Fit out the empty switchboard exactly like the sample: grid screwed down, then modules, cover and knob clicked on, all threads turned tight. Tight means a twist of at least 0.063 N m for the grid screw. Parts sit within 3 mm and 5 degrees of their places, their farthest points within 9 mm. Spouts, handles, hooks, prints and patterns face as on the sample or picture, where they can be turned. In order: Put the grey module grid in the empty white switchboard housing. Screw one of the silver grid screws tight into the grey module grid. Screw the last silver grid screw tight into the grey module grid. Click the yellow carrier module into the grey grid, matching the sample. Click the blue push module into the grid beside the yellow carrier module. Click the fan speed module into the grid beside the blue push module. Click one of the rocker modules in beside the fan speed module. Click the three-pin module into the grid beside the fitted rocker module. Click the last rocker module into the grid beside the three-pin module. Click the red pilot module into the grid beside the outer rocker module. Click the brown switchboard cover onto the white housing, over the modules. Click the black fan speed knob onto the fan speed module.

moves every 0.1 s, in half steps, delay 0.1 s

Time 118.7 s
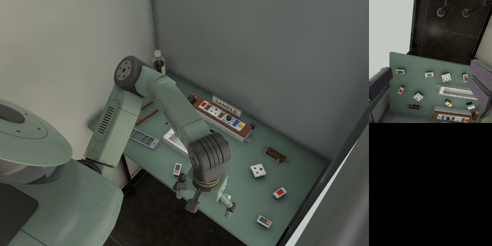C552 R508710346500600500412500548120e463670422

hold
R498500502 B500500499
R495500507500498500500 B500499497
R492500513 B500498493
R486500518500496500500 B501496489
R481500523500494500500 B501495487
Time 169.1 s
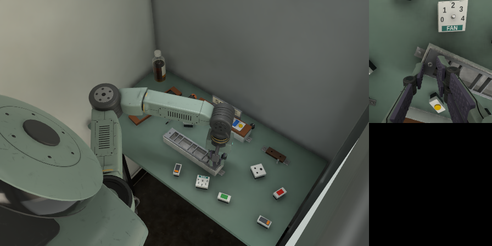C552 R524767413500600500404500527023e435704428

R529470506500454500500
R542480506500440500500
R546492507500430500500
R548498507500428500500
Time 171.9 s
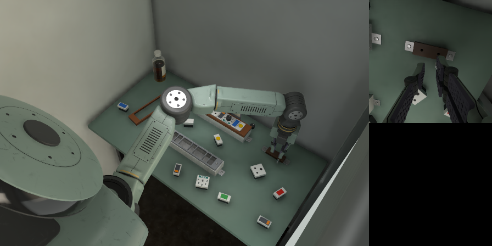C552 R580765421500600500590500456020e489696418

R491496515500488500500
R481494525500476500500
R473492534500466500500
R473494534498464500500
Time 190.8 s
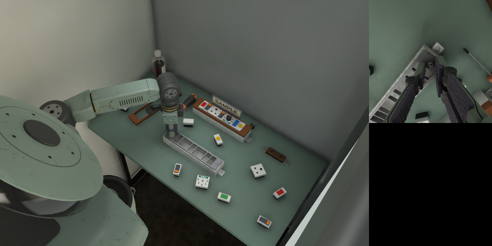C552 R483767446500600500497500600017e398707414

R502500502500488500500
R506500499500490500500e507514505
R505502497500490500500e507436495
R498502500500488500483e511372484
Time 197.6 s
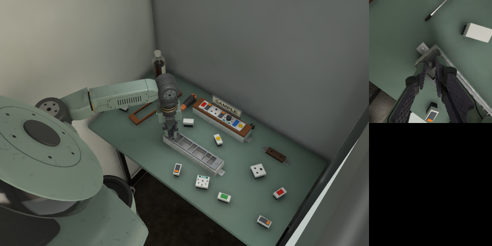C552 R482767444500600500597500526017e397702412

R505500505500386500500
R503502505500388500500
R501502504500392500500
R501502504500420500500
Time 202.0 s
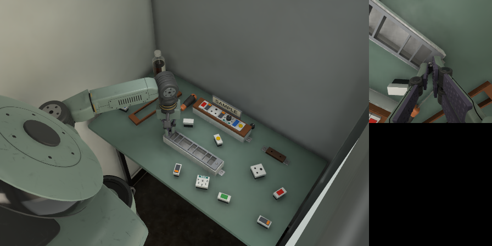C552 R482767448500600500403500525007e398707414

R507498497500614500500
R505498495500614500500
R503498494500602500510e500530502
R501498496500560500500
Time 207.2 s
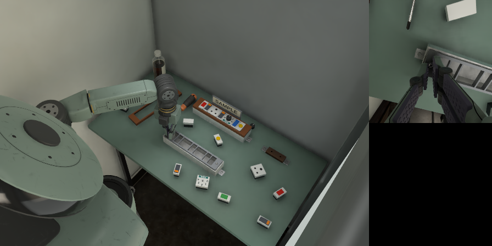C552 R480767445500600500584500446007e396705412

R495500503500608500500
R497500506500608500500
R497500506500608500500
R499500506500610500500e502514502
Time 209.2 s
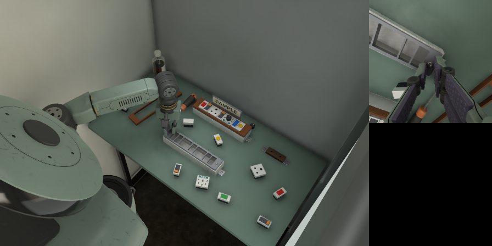C552 R481767448500600500401500517020e398711414

hold
hold
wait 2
R502492498
R504480499500496500538
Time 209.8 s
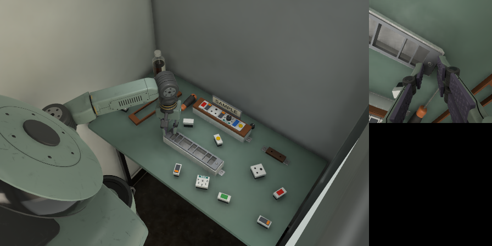C552 R482767448500600500401500517024e398710414

R517470497500478500500
R531468496500458500500
R546480494500442500500
R552492492500434500500
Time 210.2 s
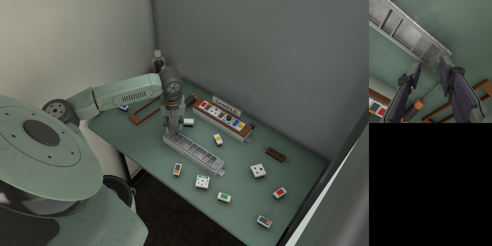C552 R488761447500600500401500488043e403706417

R555496490500430500500
R554496492500428500500
R556496492500426500500
R554498492500428500500
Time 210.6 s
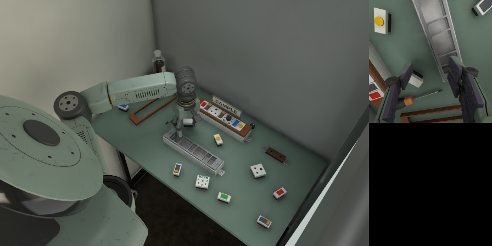C552 R500760445500600500421499439062e413703421

R556498492502428498500
R556496492502428498500
R554496492500428500500
R555496490500428500500
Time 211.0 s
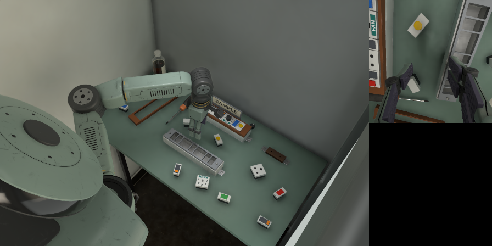C552 R511759443500600500458500409062e421701424

R557496490500426498500
R554498492500428498500
R548506493500436500500e543502508
R540516493500446500500
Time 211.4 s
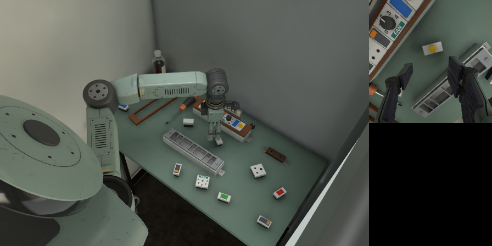C552 R524759441500600500516500401062e435699427

R523522496500468500500
R508520500500488498500
R502512500
hold
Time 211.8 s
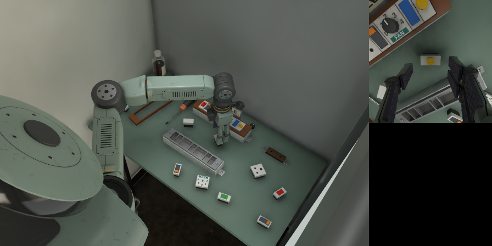C552 R527763441500600500531500405062e438700427

R500502500500500500500
hold
hold
R500508500
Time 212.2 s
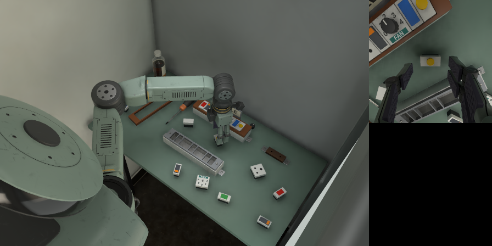C552 R527763441500600500531500405062e438701428

R500518500
R500528500
R500530500
R500528500
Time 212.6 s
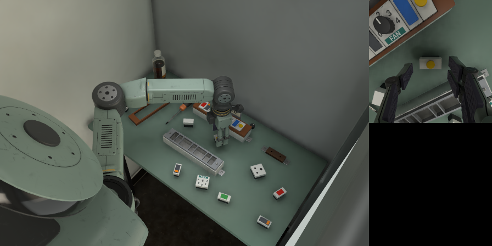C552 R527769441500600500531500405062e438703428

R500522500
R500512500
hold
hold
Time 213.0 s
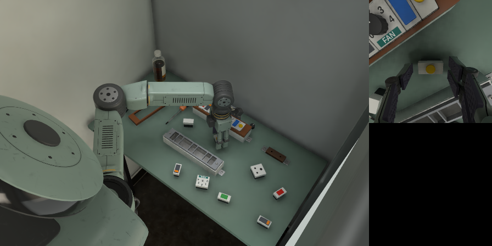C552 R527772441500600500531500405062e438705428

R500500500500498500469
hold
hold
hold
hold
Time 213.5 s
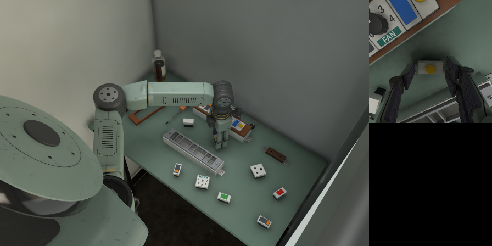C552 R527772441500600500532500405046e438705428

hold
hold
hold
hold
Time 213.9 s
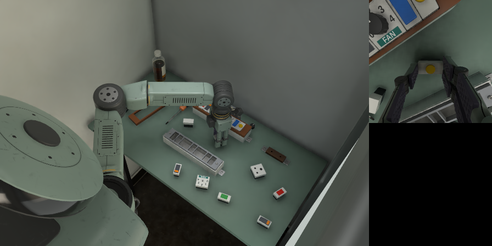C552 R527772441500600500532500405042e438705428

hold
hold
hold
R500490500
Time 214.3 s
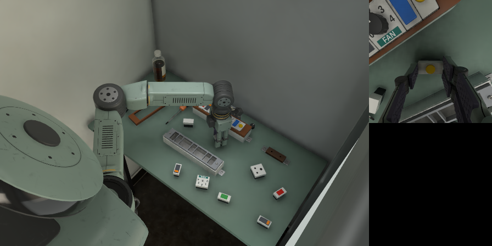C552 R527772441500600500532500405041e438705428

R500480498500504500500
R498462491500512500500
R494452480500522500500
R489454463500540500500
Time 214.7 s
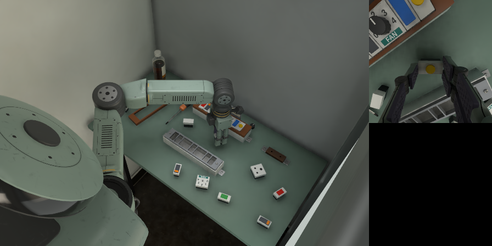C552 R527767440500600500528500404041e437702428

R483464448500556502500
R483472442500564502500
R483476440500566500500
R483476440500568500500
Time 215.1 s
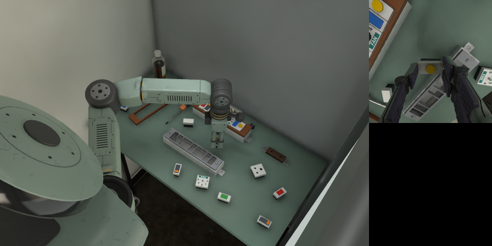C552 R524759430500600501490501401041e434698427

R484478444498564502500
R487492453498552502500
R491506464498538500500
R494516480500522500500
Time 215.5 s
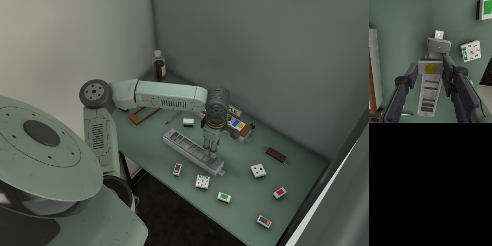C552 R520755416500600500443500418041e430698426

R497518493500510502500
R500512498
hold
hold
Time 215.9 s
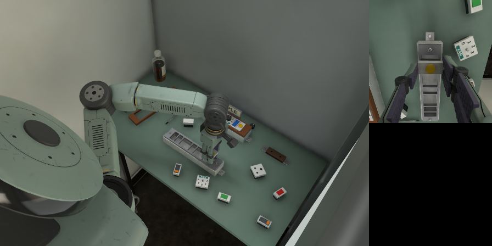C552 R520758415499600500437500423041e430699426

hold
R500506500
R502514500500498498500
R502520500
R500522500
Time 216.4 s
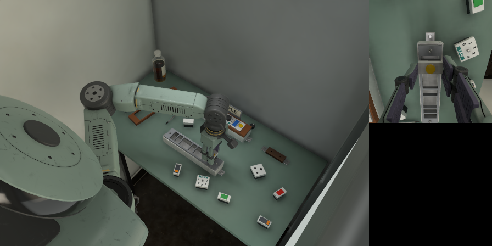C552 R520760415500600500437500422041e430701426

R500526500
R500524500
R500524500
R500532500
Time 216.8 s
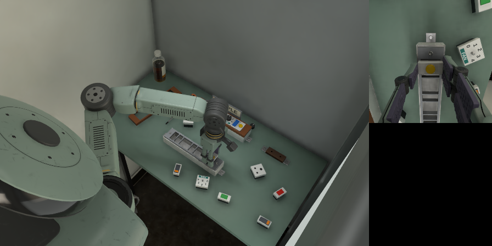C552 R520763415500600500438501422041e430702427

R500528500
R500530500e502522502
R500532500
R500536500
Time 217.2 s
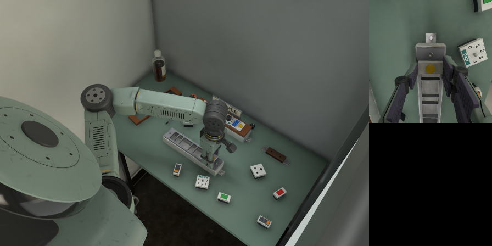C552 R520765415501600501438501422041e430704427

hold
hold
R500520500
R500514500
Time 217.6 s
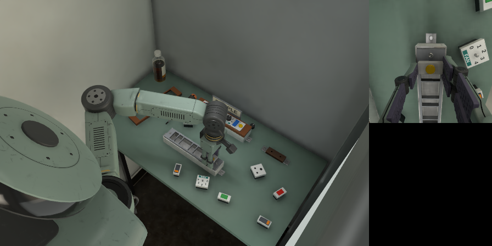C552 R520767415501600501438501422041e430705427

R500506500
R500500500
R500498500
R500498500498500502516
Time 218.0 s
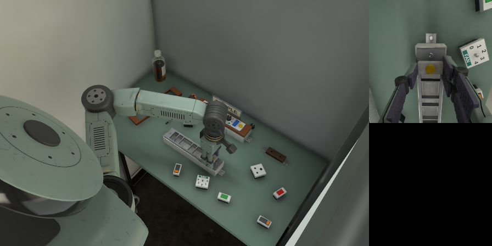C552 R520767415501600501438501422041e430705427

hold
hold
hold
hold
